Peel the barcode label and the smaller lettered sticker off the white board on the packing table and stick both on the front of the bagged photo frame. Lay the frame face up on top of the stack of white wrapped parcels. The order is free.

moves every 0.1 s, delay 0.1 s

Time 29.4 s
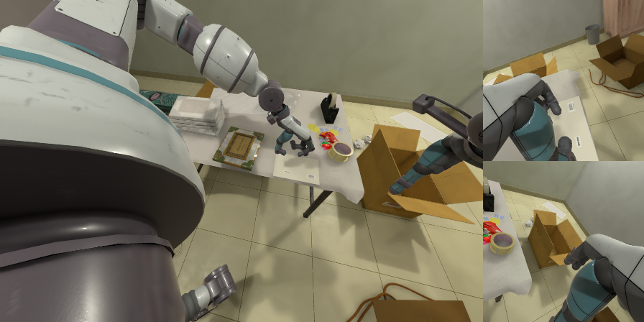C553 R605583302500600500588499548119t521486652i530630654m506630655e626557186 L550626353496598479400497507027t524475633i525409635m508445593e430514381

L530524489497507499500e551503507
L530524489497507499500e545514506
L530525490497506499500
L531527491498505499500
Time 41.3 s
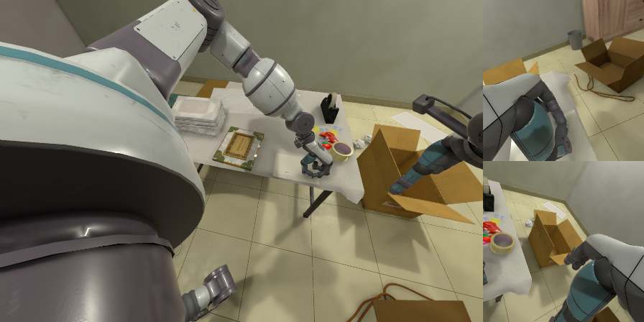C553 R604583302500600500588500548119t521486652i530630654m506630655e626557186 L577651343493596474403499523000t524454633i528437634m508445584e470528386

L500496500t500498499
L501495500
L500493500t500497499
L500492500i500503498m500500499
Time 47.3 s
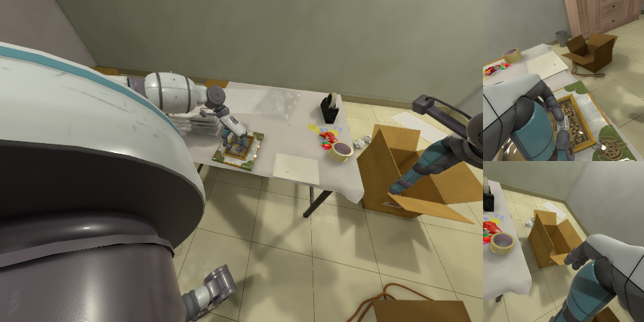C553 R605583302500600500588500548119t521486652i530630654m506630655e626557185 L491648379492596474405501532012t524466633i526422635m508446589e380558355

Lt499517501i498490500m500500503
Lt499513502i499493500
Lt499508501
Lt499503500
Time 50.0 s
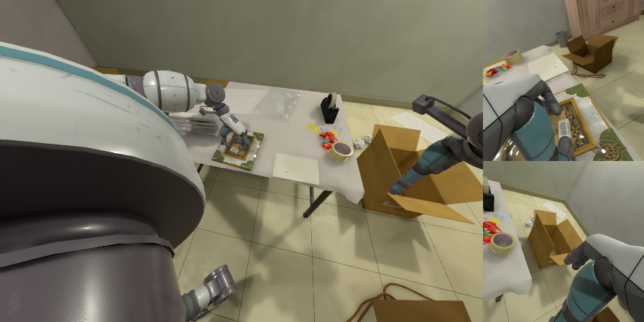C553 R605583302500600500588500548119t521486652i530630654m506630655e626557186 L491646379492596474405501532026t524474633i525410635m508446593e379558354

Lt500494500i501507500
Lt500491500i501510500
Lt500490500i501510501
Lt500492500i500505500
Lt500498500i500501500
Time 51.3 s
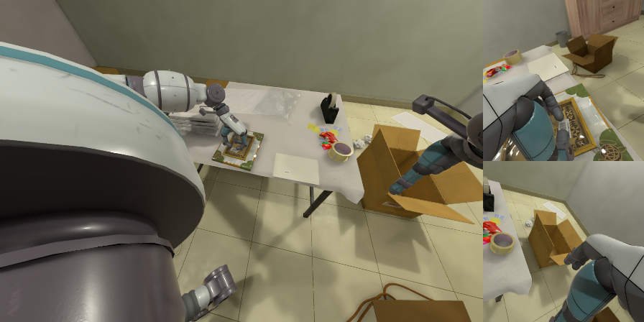C553 R605583302500600500588500548119t521486652i530630654m506630655e626557185 L491646379492596474405501532008t524463633i526423635m509446593e379558354

Lt500501500
Lt500498500i500501500m500500499
L501500500t500498500i500499500m500500501
hold
Lm500500501
L501500499
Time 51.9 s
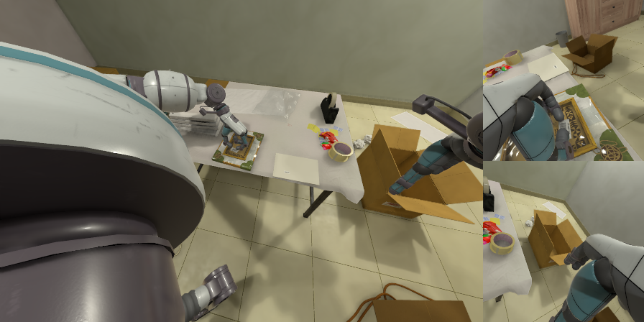C553 R605583302500600500588500548119t521486652i530630654m506630655e626557186 L491646379492596474405501533006t524461633i526424635m509446592e379558355

hold
hold
L500501500
L500502500
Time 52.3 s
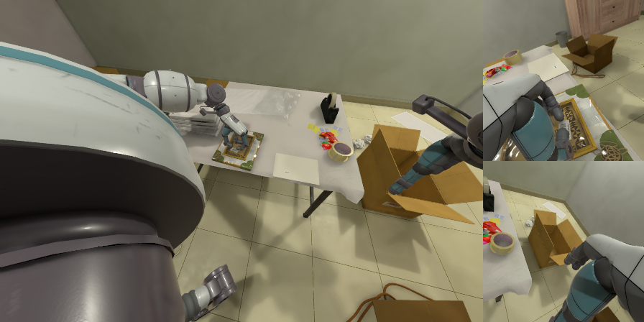C553 R605583302500600500588500548119t521486652i530630654m506630655e626557185 L492646379492596474405501532005t524461633i526423635m509446593e379558355

L500503500
L500503500
L500504500
L500505500
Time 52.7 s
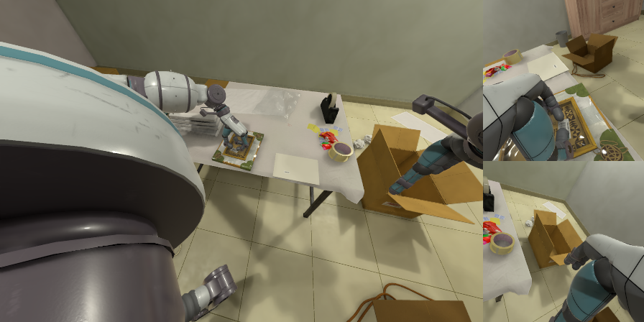C553 R605583302500600500588500548119t521486652i530630654m506630655e626557185 L492647379492596474405501532005t524461633i526423635m509446593e379558355

hold
hold
L500500500
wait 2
L500501500
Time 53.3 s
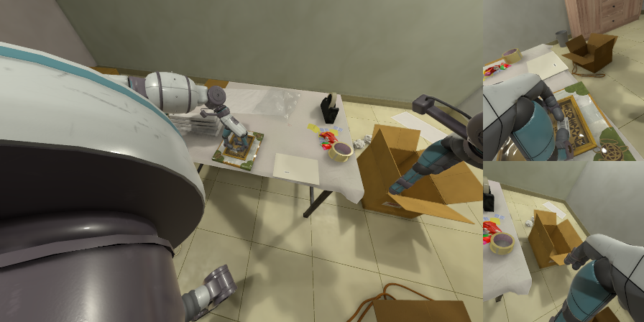C553 R605583302500600500588500548119t521486652i530630654m506630655e626557186 L492648379492596474405501532005t524461633i526423635m509446593e380558355

L500502500
L500503500
L500504500t500500501
hold
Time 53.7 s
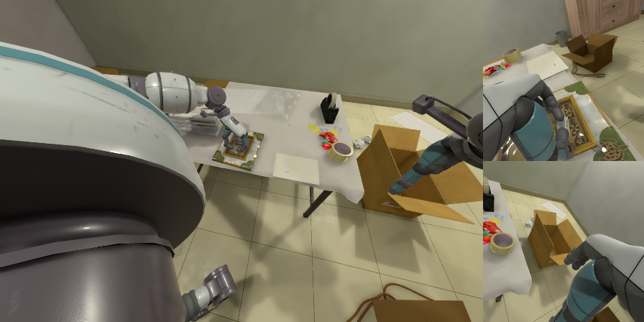C553 R605583302500600500588500548119t521486652i530630654m506630655e626557186 L492648379492596474405501532005t524460632i526423635m509446593e380558355

hold
hold
Lt499501502
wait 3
Lt499503503
hold
L501498500t499507503i499496501
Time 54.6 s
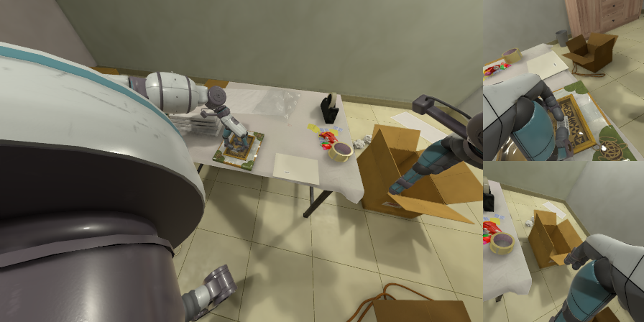C553 R605583302500600500588500548119t521486652i530630654m506630655e626557186 L492648379492596474405501532003t525459632i527423635m509446593e380558356

L502491499499499500500t499512503i499493500
L508487494t499514503i499493500
L523488486500498500500t500506500
L537492479t501500498i500498500e518486518
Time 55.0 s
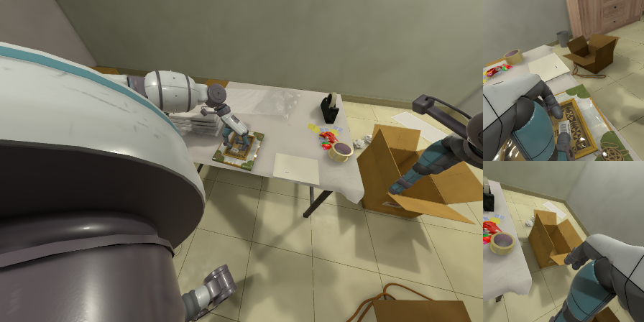C553 R605583302500600500588500548119t521486652i530630654m506630655e626557185 L493645378492596473405501532017t524469636i526418635m509446593e380558355

L545497476500498501500t501497497
L546500474500498500500
L547500474500497500500t500499499
L547499474500497499500
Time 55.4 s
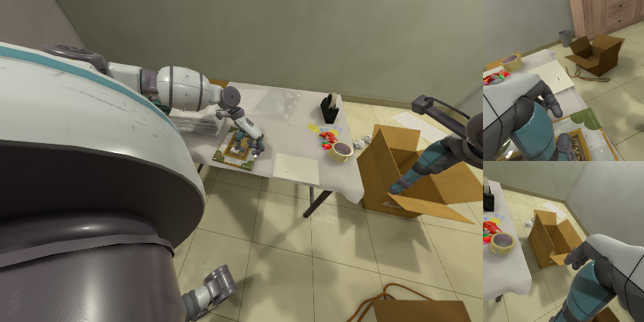C553 R604583302500600500588500548119t521486652i530630654m506630655e626557185 L510644368491596473404500529018t524469633i526416635m509446593e390551364

L547499474500498499500
L546499473500498499500
L547499474500497500500e557467523
L545502475e559473519
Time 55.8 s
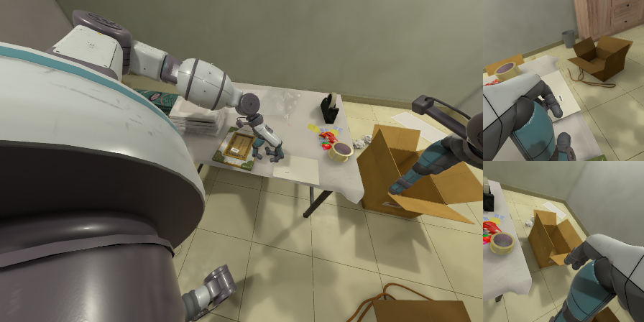C553 R605583302500600500588500548119t521486652i530630654m506630655e626557185 L529643358492596473403499526017t524468633i526416635m509446593e410538377

L542510479500498499500
L536516485
L524518493
L513515498
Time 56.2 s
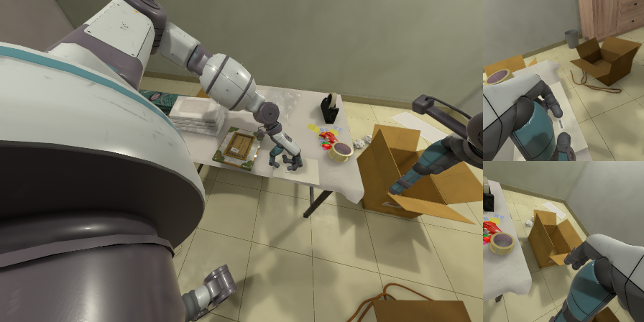C553 R605583302500600500588500548119t521486652i530630654m506630655e626557186 L546647349492596473403498523017t524468633i526416635m509446593e435528384

L505508500
L501502500
L500500500
hold
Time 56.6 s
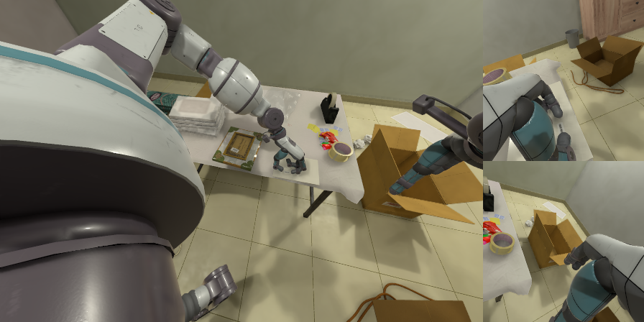C553 R605583302500600500588500548119t521486652i530630654m506630655e626557185 L550650348493596473403499523017t524468633i526416635m509446593e441529385

L501501501
R500500500 L502502501501499500500
L503502501
L503502500
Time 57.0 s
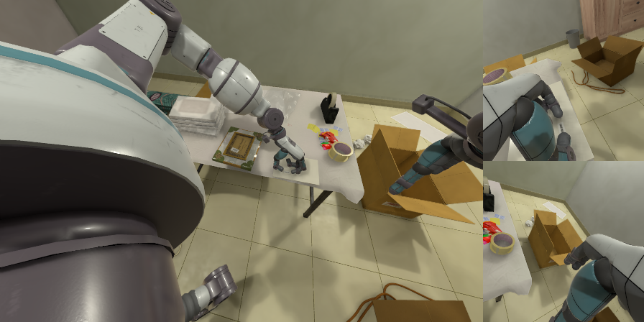C553 R605583302500600500588500548119t521486652i530630654m506630655e626557185 L550651349493596473403499522017t524468633i526416635m509446593e441529385

L501504500
L500504501
L500503501
hold
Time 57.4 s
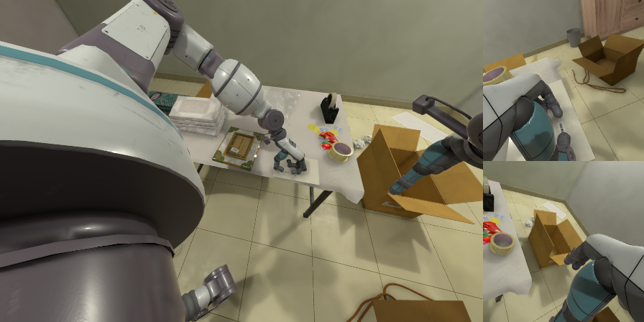C553 R605583302500600500588500548119t521486652i530630654m506630655e626557185 L551652349493596473402499522017t524468633i526416635m509446593e443529385

hold
hold
L500501500
L500502500
L500503500
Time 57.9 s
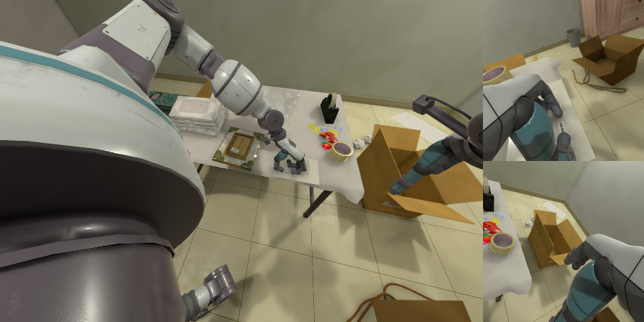C553 R605583302500600500588500548119t521486652i530630654m506630655e626557185 L551653349493596473402499522017t524468633i526416635m509446593e443529386

L500503500
L499504500
hold
L499503500i499499501
hold
Lt499500501
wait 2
Lt500498501i500502501
Lt500495500i501504500
Li501505500
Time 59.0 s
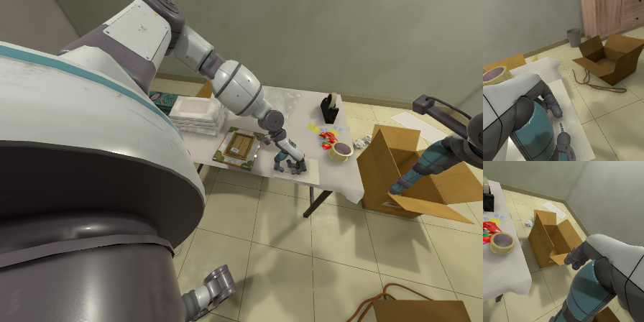C553 R605583302500600500588500548119t521486652i530630654m506630655e626557186 L551653349493596474402499522016t524468633i525416635m509446593e443530386

Li501505500
Li500504501
Li500504501
Lt499503501i500504501
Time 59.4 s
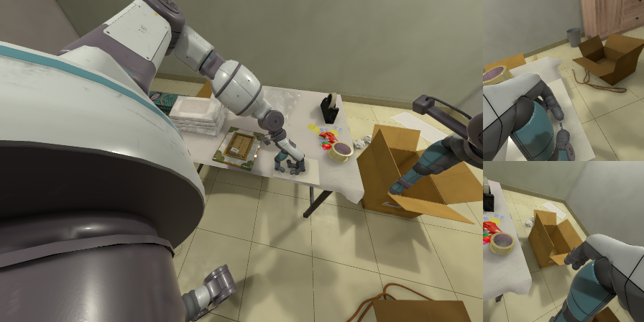C553 R605583302500600500588500548119t521486652i530630654m506630655e626557186 L551653349493596474402499522009t525464633i526422635m509446593e443530386

Lt500501500i500501499m500500499
Lt500498499i500502498m500500497
Lt500495499i501503498m500501496
L499503500t500496499m500500496
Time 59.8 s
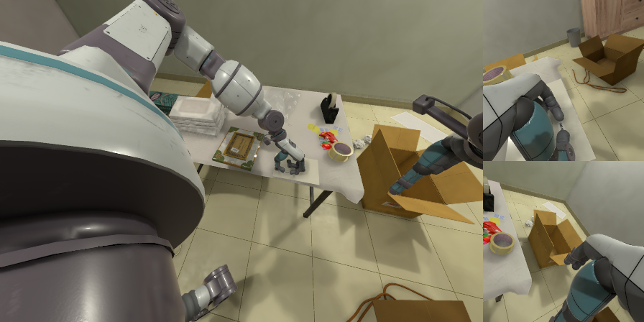C553 R605583302500600500588500548119t521486652i530630654m506630655e626557186 L551653349493596474402499522009t525465632i526423635m509446592e443530386

Lt500496499i501505498m500500496
Lm500500496
Lt500496499m500500496
hold
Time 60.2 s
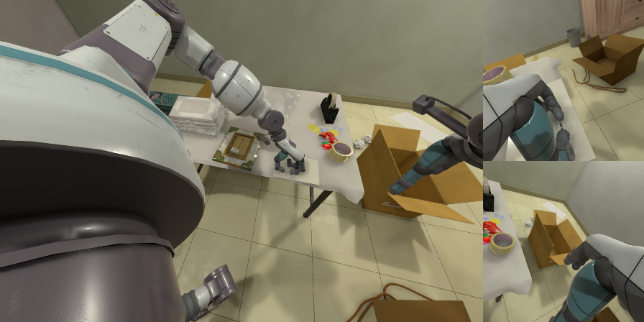C553 R605583302500600500588500548119t521486652i530630654m506630655e626557186 L551653349493596474402499522009t525464632i527423635m509446586e443530386

L500501500i501506498m500500496
hold
L499501500m500500496
L499500500
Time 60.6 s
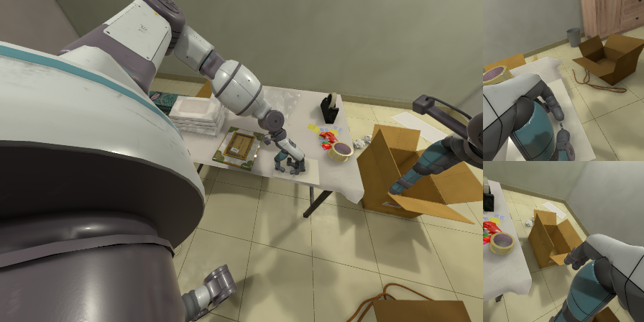C553 R605583302500600500588500548119t521486652i530630654m506630655e626557185 L551653349493596474402499522009t525464633i527423635m509446582e443530386

Lt500495499m500499498
L500499500t499496499i500505498m500498498
Lt500498499i500503499
L500499500t500498499i500502499m500500501
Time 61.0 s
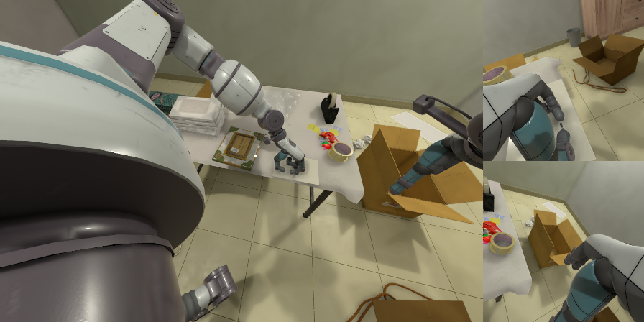C553 R605583302500600500588500548119t521486652i530630654m506630655e626557185 L551653349493596473402499522009t524464633i526423635m509445579e443530386

L500499500m500501503
Lm500501504
L500499500
hold
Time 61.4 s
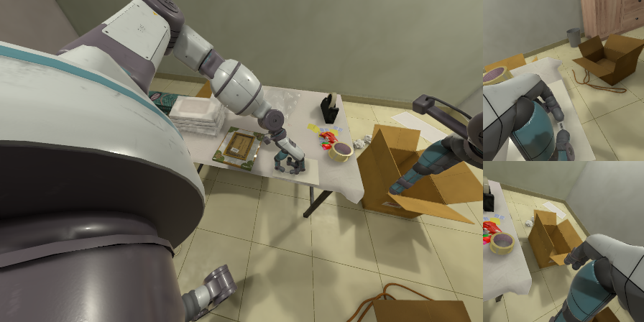C553 R605583302500600500588500548119t521486652i530630654m506630655e626557185 L551652349493596473402499522009t524464633i526424635m509445582e443529386

hold
Lt500498500i500502500m500500501
hold
hold
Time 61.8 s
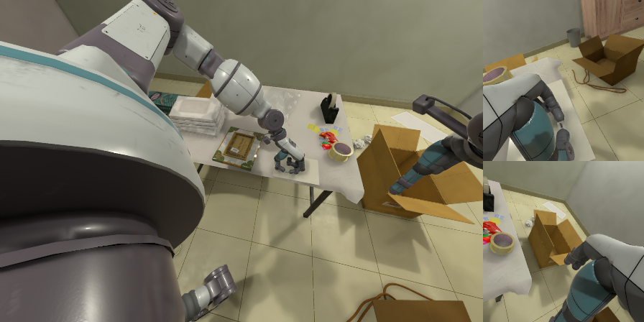C553 R605583302500600500588500548119t521486652i530630654m506630655e626557185 L551652349493596473402499522007t525463633i527425634m509445583e443529385

Lt500497499i500502500
L500500499
L500499499
Li500502499
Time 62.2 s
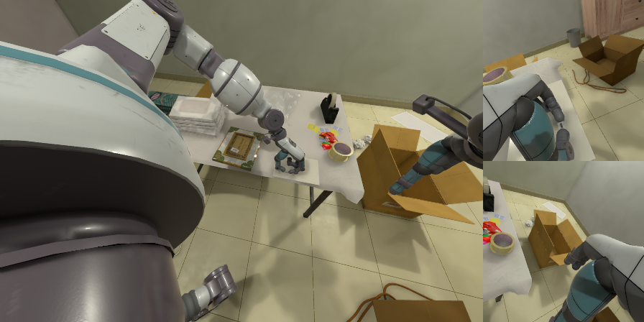C553 R605583302500600500588500548119t521486652i530630654m506630655e626557185 L551652349493596473402499522005t525462633i527427635m509445584e442529385

Lt500499500i500501500m500500499
Lt500499500i500502500
Lm501500500
Lt500498500m500500501
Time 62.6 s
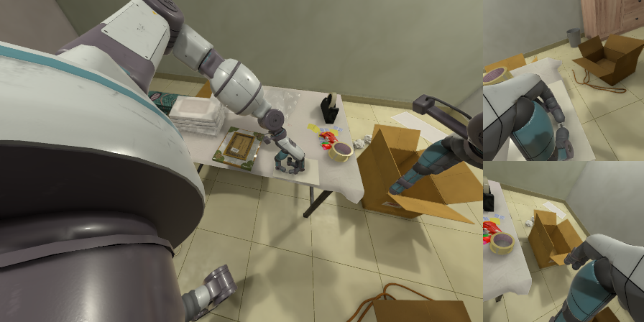C553 R605583302500600500588500548119t521486652i530630654m506630655e626557185 L551652349493596473402499522003t525460632i527428635m509445583e442529385

Li500502500
Lt500498500
Lt500498500
Lt500498500i500501500
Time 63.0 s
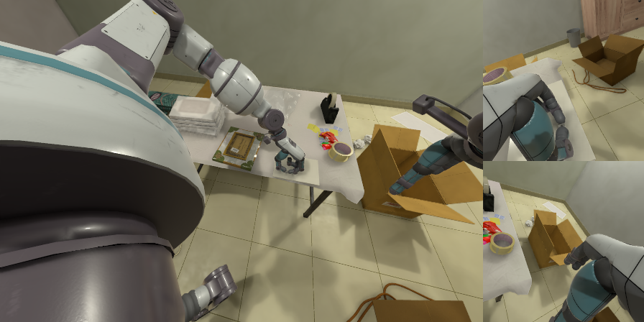C553 R605583302500600500588500548119t521486652i530630654m506630655e626557185 L551652349493596473402499522000t525458632i527430635m509445584e442529385

Lt500498500i500502500
hold
Lt500498500
Li500501500
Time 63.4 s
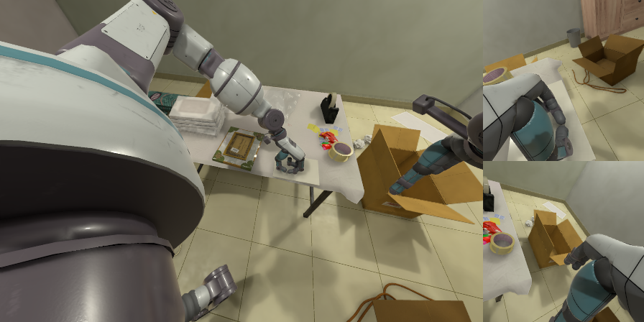C553 R605583302500600500588500548119t521486652i530630654m506630655e626557185 L551652349493596473402499522000t525457633i527432635m509445584e442529385

Li500501500
Li500502500
L500501500t499498500
hold
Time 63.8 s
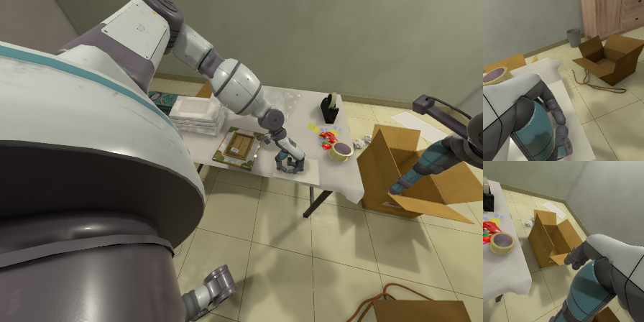C553 R605583302500600500588500548119t521486652i530630654m506630655e626557185 L551652349493596473402499522000t525456633i528433635m509445584e442529385

Li500501500
L500501500t500498500i500501500
hold
Li500501500
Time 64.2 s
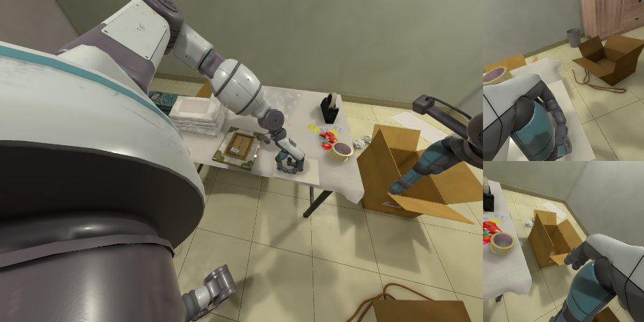C553 R605583302500600500588500548119t521486652i530630654m506630655e626557185 L551652349493596473402499522000t525454633i528434634m509445584e443529386

Li500502500
Li500501500
Li500501500
Lt500498499i500502499
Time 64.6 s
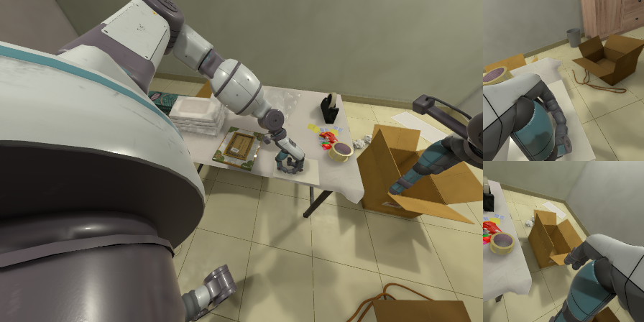C553 R605583302500600500588500548119t521486652i530630654m506630655e626557185 L551652349493596473402499522000t525453633i528435635m509445584e443529386

L500500500t500497499m500500499
L500499500t500498499i500501499
hold
L500498500
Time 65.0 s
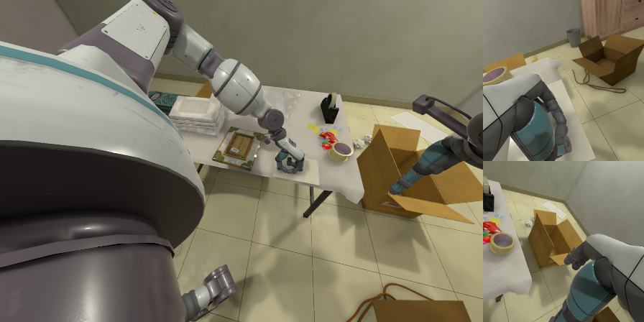C553 R605583302500600500588500548119t521486652i530630654m506630655e626557185 L551652349493596473402499522000t525453633i528435635m509445583e442529385

Li500502500m500500501
L500499500
L500499500
L501498500
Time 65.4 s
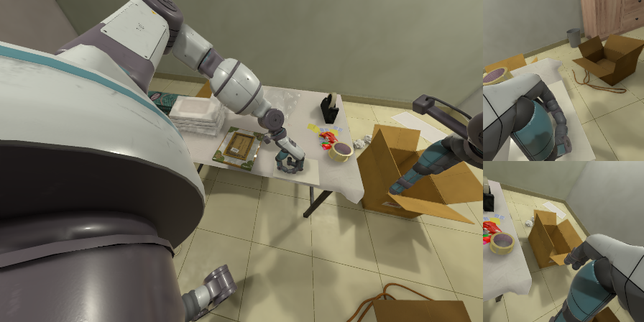C553 R605583302500600500588500548119t521486652i530630654m506630655e626557185 L551651349493596473402499522000t525453633i528435635m509445584e442529385

L500497500
L500496500
L500496500
L500497500
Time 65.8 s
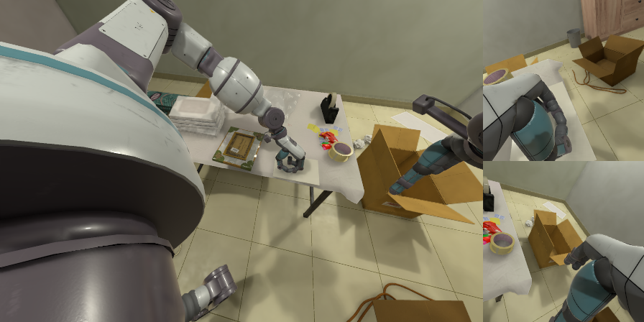C553 R605583302500600500588500548119t521486652i530630654m506630655e626557185 L551650349493596474402499522000t525453633i528435635m509445584e442528385

hold
hold
hold
L497492502500501500500
L493484506
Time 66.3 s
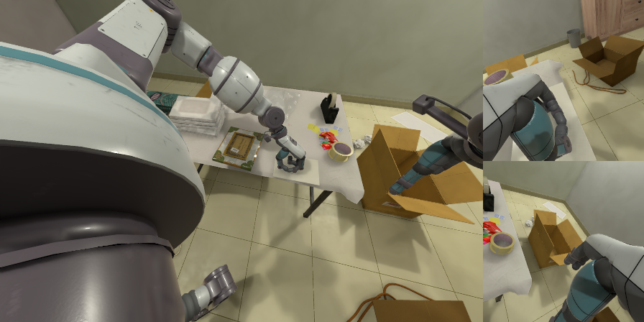C553 R605583302500600500588500548119t521486652i530630654m506630655e626557185 L551649349493596473402499522000t525453633i528435635m509445584e441528385

L487474513500501500500
L480470519500502500500
L472477527500502500500t500498499
L466489533500502500500t500497499i500503499m500500499
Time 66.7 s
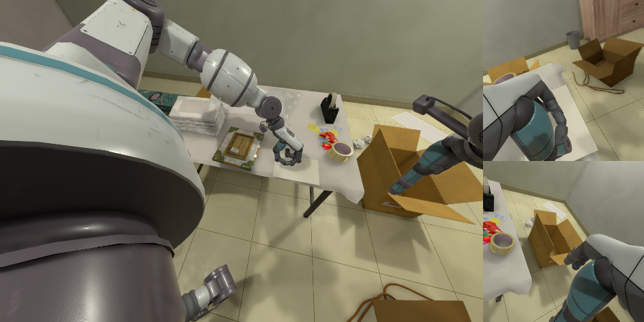C553 R605583302500600500588500548119t521486652i530630654m506630655e626557185 L546640354493596474403499524000t525453633i528435635m509445584e429529383

L462498537499503500500
L462500538
L462501537500502501500t500496499i501503498
L462501537500502501500i501504498m500500499
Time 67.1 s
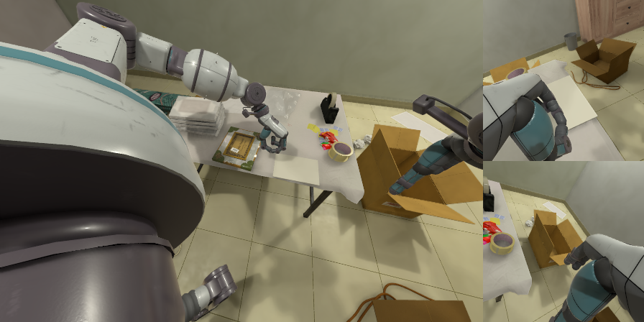C553 R605583302500600500588500548119t521486652i530630654m506630655e626557185 L531637368493596473404501527000t524453633i528435636m509445583e409538376

L461502537500503501500t500495498m500499498
L462503537t500494497i501505497
L464507535500502501500m500499498
L467511532500502501500m500500498e492504495
